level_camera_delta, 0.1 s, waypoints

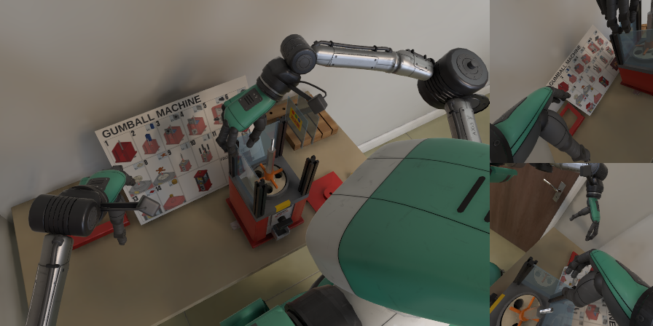R -2 591 439, -8 100 -3, -88 -9 -47, 26, tips 14 26 124, 24 67 125, 6 67 125, -10 41 60, -21 39 54. L -226 608 299, -1 100 0, 9 0 -100, 96, tips 15 16 121, 21 -108 123, 4 -110 123, -13 -111 119, -28 -108 100. Base. Camera 925, 1 83 56, 100 -1 0

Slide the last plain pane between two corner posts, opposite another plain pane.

R496491561498529498505t500498500i500503500m500503500r500498504l500500503 L500500500500500500500t501501500i500496497m500500500r500500500l500500500 B500500500
